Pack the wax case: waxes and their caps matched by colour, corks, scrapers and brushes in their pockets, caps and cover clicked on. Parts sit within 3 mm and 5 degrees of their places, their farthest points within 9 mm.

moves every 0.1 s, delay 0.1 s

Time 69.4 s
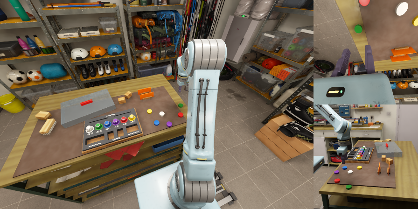C545 R540626409500600499406499465039e535536337

hold
R495504497500500500513
R488510493
R477518488
R469524484
R465527481
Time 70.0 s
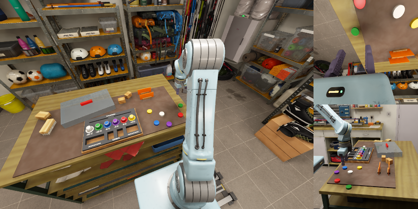C545 R533632405500600499406499465052e531536336

R464528480
R463529480
R464530481
R467530482
R471529484501500500500
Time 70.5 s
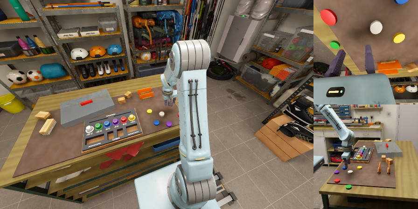C545 R513648394500600499406500465052e521538338

R478525488
R486519492
R493512496
R498506499
hold
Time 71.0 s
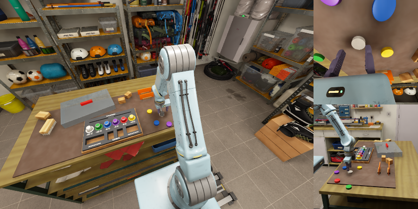C545 R505659389500600500406500465052e516541341

hold
R500500500
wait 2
R500505501500500500497
R500510502
R500514503
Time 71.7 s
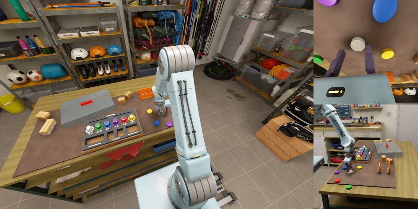C545 R505661389500600500406500465052e515543342

R501514503
R501511502
R500506501
R500502500
hold
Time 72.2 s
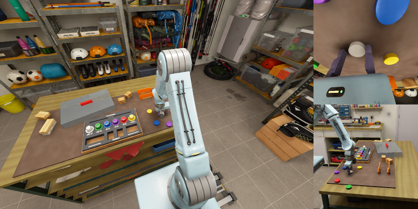C545 R505666390500600500406500465049e515546346

hold
R500500500500500500480
hold
hold
hold
hold
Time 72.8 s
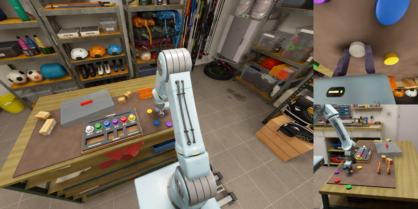C545 R505666390500600500406500465036e515546346

hold
R500499500
R499491500500500500490
R496482499
R484474495
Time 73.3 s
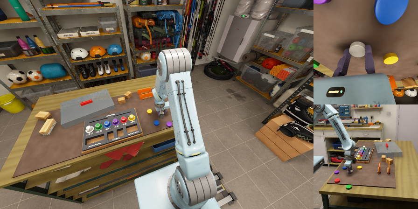C545 R504663390500600500406500465036e515544343

R470470490
R459475486
R452483485
R449491485
R448495484
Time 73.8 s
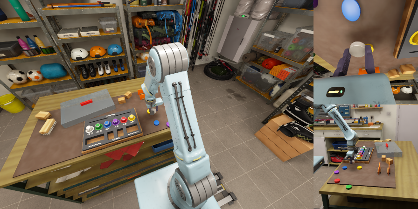C545 R485651383500600500406500465036e505538332

R448497483
R448498483
R449498484
R448498484
R448498483
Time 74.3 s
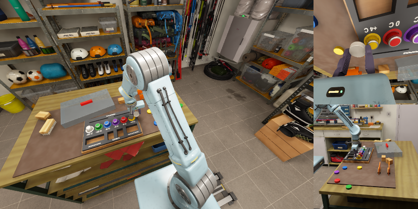C545 R456649374501600500406500465036e490541326

R449497483
R449497484
R448498484
R448498484
R449498484
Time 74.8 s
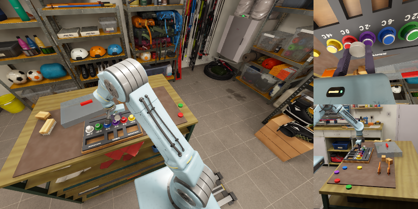C545 R428648365501600500406501465036e475548321

R448498484
R448499484
R449501484
R453504485
R462507488
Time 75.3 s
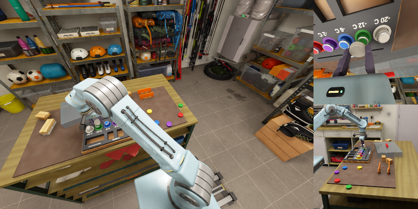C545 R399648355501600500406501465036e460561316

R473509492
R485507495
R495504499
R499501500
hold
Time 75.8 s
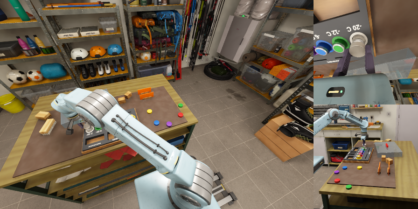C545 R389651352501600500406500465036e455567315

hold
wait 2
R501501500
R502502500
R502504500
R501504500
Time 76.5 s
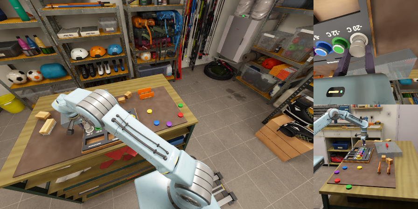C545 R390652352500600500406500465036e455567316

R500505499
R500505500
R500505500
R500506500499500500500
R500507500
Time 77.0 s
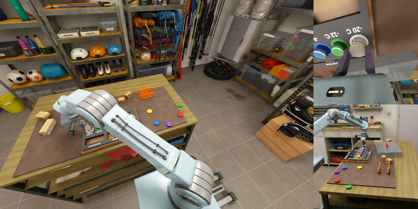C545 R390655352500600499406500465036e454568316

R500505500
R500507500
R500509500
R500511500
R500513500
R500514500
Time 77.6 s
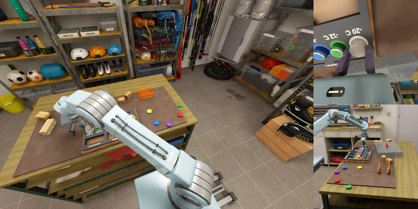C545 R389655352501600500406501465036e454569316

R500516500
R499501501500500500500
R499501500
hold
hold
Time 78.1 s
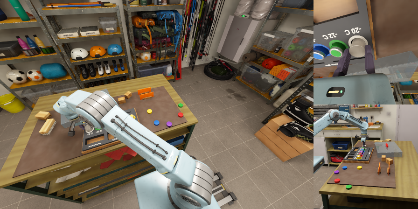C545 R389655352501600500406501465036e454569316

hold
hold
R500501499499500500510
R501501499499500500507
hold
hold
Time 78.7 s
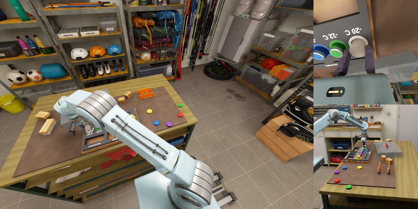C545 R390655352500600500406500465037e454569316

R500501500
hold
R500499500
R500493500
R501485501500501500509
